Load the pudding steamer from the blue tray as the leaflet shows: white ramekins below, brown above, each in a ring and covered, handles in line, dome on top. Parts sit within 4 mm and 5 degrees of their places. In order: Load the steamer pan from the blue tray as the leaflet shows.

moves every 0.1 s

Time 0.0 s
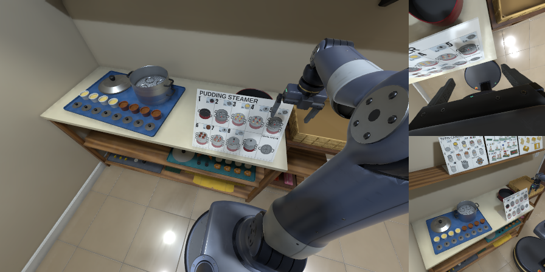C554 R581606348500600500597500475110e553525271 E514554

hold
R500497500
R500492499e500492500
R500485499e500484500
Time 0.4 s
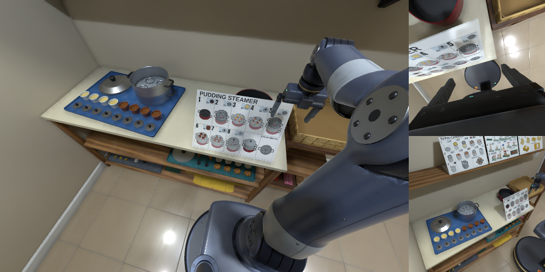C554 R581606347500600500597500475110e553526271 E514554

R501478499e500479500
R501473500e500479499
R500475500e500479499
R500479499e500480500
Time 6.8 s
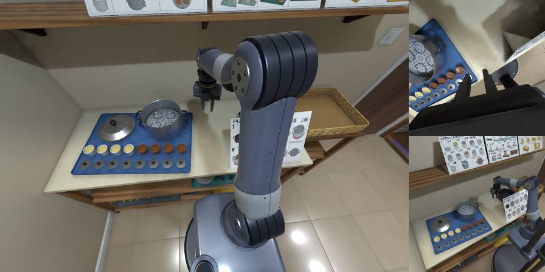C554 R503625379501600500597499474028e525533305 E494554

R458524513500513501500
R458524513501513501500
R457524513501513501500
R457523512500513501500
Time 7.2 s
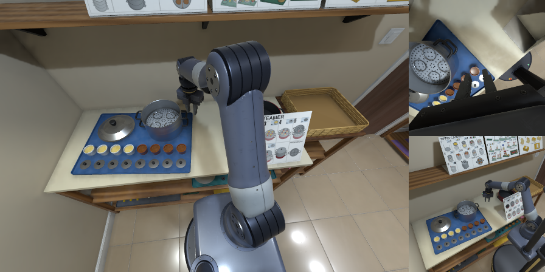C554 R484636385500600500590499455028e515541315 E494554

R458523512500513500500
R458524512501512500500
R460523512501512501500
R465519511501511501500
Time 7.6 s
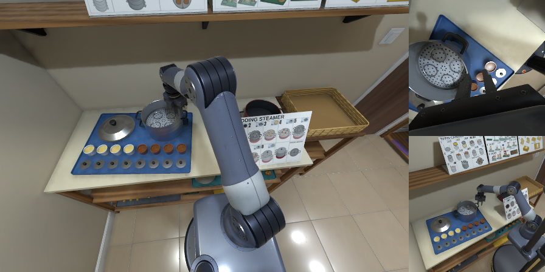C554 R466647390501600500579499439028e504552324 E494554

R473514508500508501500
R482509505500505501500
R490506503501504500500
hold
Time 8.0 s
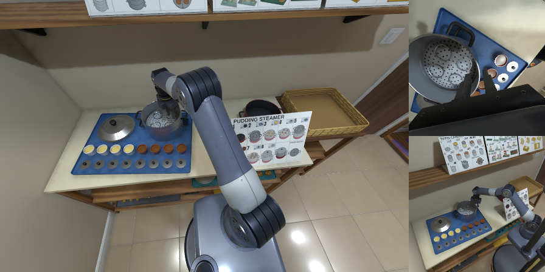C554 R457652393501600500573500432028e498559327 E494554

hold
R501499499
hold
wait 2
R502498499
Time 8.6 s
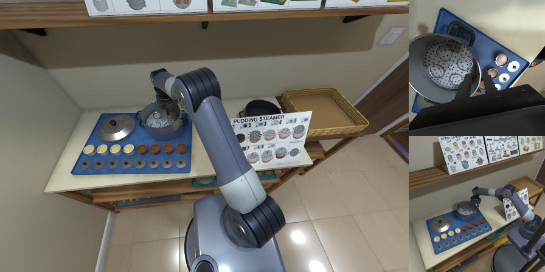C554 R456652393501600500573500432028e498560327 E494554

R503497499
hold
hold
hold
R502503498
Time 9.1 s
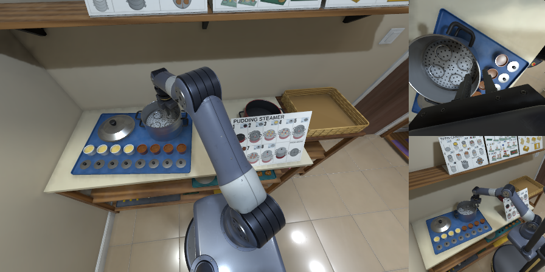C554 R457652393500600500573500432028e498559327 E494554

R503508497
R503517497500501501500
R503525498
R503533498500501500500
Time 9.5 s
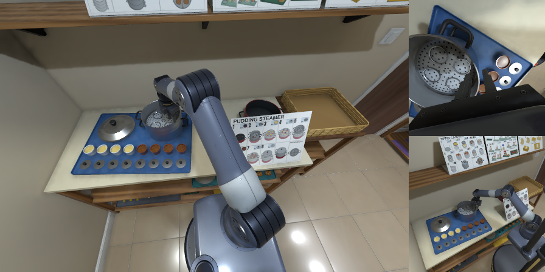C554 R457661392500600500572500431028e497561329 E494554

R502535499500501500500
R501530499
R501522499
R501513499
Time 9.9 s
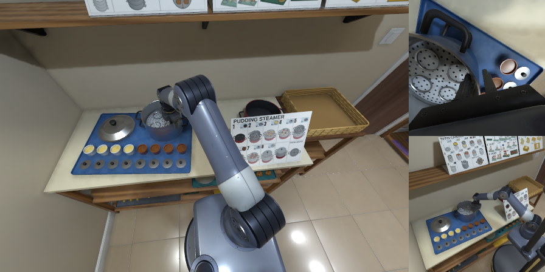C554 R457673392500600500572500430028e495567332 E494554

R501507499
R501503499
hold
hold
R501498499500500500472
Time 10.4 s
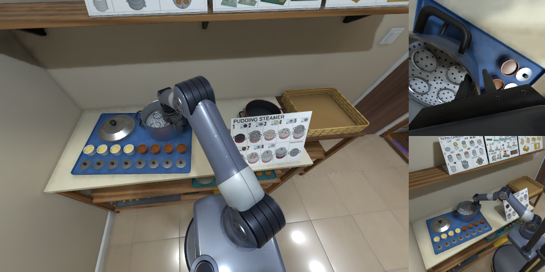C554 R457675392500600500572500430028e495569333 E494554

hold
hold
hold
hold
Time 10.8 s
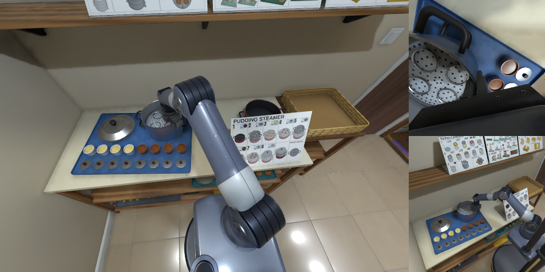C554 R457675392500600500572500430004e495569333 E494554

hold
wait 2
R502494499
R503488500
R506479501
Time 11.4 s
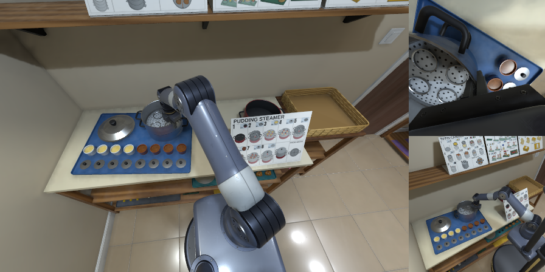C554 R458673392501600499572498430004e495568332 E494554

R511473503
R523475505
R535483508502499502500
R544490510
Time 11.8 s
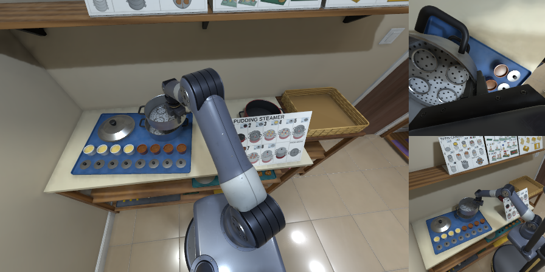C554 R467664394500600499572499431004e502561331 E494554

R550493511501499501500
R551495512
R552496512
R553496511501499501500
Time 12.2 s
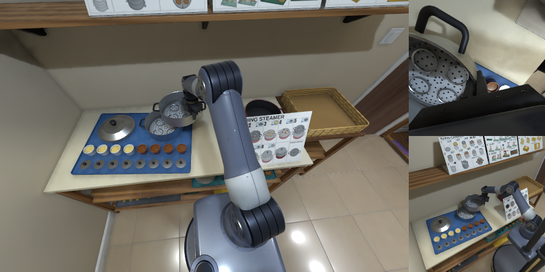C554 R489663399500600499573499432004e513558333 E494554

R552496511
R551496512
R553496512502499501500
R552496512
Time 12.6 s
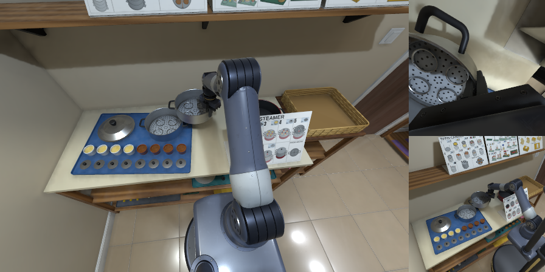C554 R512662404500600499574499433004e524557335 E494554

R552496511
R552496511501500500500
R552496512501499500500
R552496512
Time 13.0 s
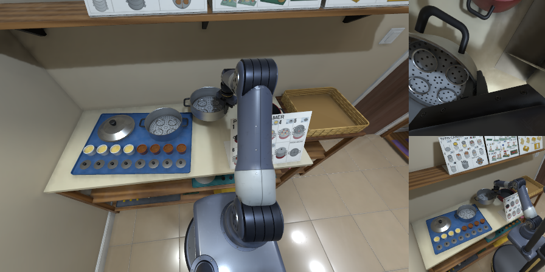C554 R534661410501600499575499434004e535558338 E494554

R552496512
R551496511502499501500
R551496511
R552496512
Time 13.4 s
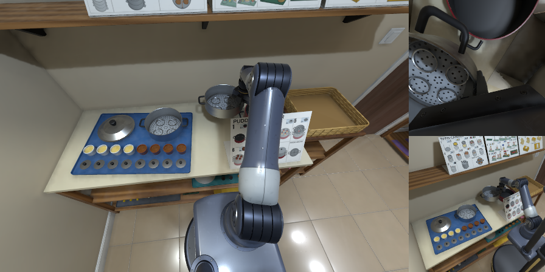C554 R557660415501600499576499435004e547563341 E494554

R551496512501499501500
R551497511
R549497511
R542497509
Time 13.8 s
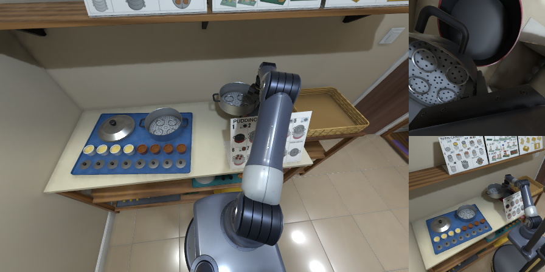C554 R579659420500600499577499436004e558572344 E494554

R534497508502499501500
R523497505
R514497503
R506497501
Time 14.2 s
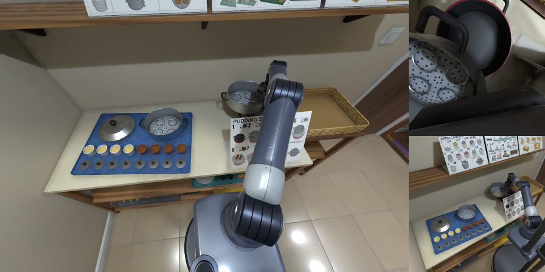C554 R590659423501600499578499437004e563579345 E494554

hold
hold
hold
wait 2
R497498500
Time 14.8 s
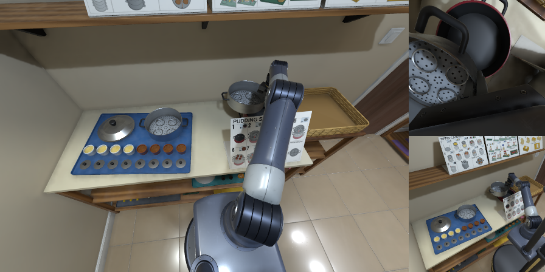C554 R591659423501600500578499437004e564579345 E494554

hold
hold
hold
B500496500
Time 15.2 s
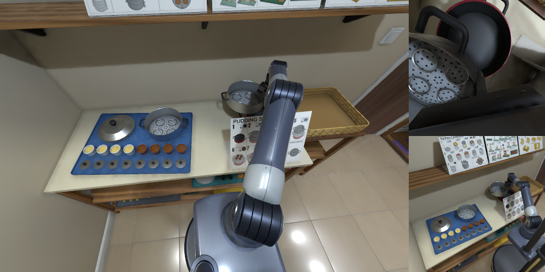C554 R590659423501600500578499437004e563579345 E494554

B499485501
B499470501
B498459502
B498458502
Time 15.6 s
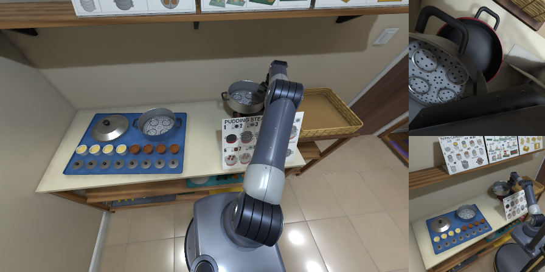C554 R591659423501600500577499437004e561579345 E494554

B499467501
B500484500
hold
hold
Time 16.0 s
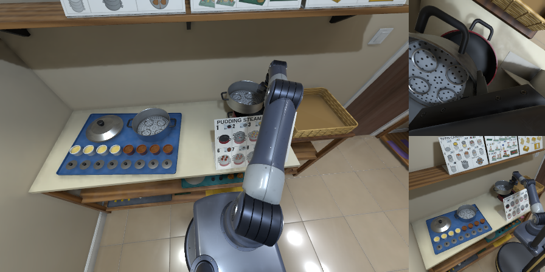C554 R590659423501600499578499437004e563579345 E494554

hold
hold
hold
hold
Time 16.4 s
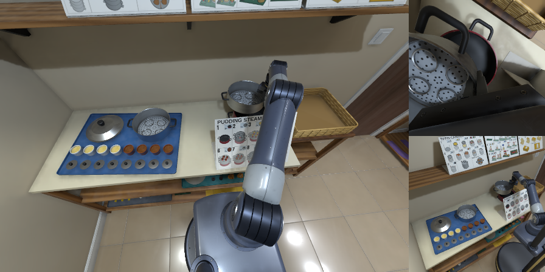C554 R590659423501600500578499437004e563579345 E494554

R503499496
R507501493
R513505487
R518508482
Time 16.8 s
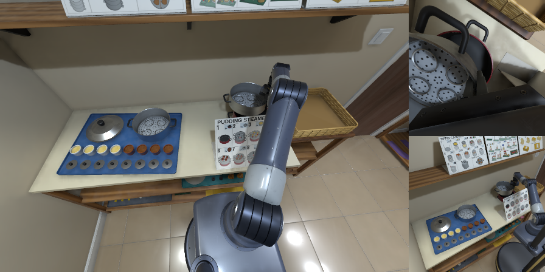C554 R595661419501600500578499437004e565577344 E494554

R522511479502500502500
R523513480
R516517485
R508519492
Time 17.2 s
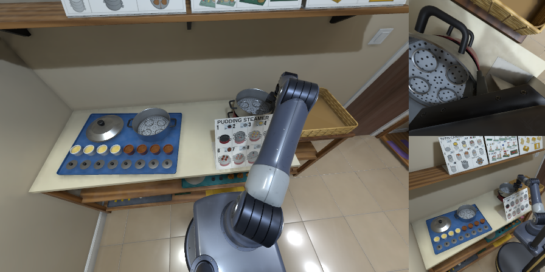C554 R603669412500600500578500437004e570575341 E494554

R502516496
R500510498
R499505499
R499503499500500500522
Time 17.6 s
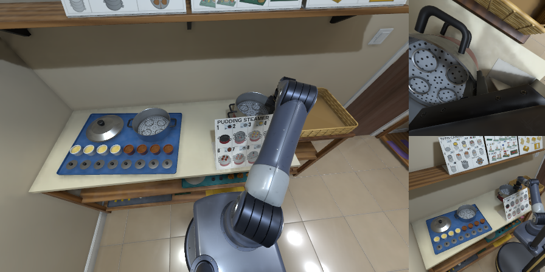C554 R604674411500600500578500437006e571578342 E494554

R499501500
hold
R500500499
hold
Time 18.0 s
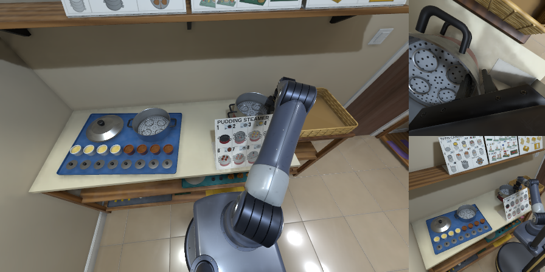C554 R603674412500600500578500437026e571578342 E494554

hold
hold
hold
R500499498
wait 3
R500494499
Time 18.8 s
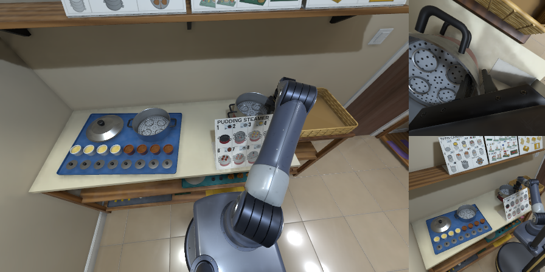C554 R603674411500600500578500437026e571578342 E494554

R500487499
R500476499
R498468498500499500540
R494463498501497500540
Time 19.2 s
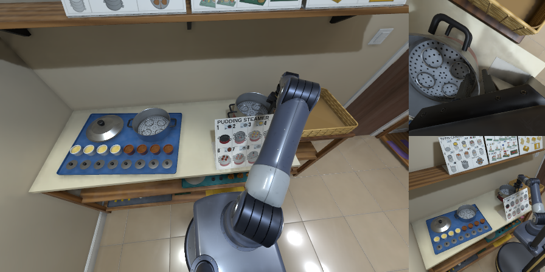C554 R603665411500600500578500437029e570574340 E494554

R488465497501495500540
R476475494501493499533
R465486491501491499500
R455494490501489499500
